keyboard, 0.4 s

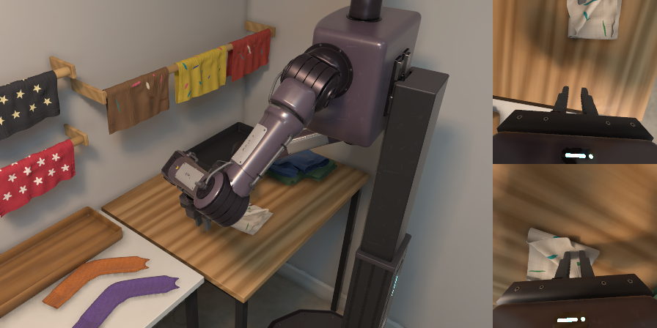R 8 996 1276, 0 100 0, 16 0 99, 17. L -107 926 1086, 8 97 21, 83 5 -55, 23. Base. Camera 1822, 1 54 84, 100 -3 0

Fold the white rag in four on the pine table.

R> d1 f2 w6 x10
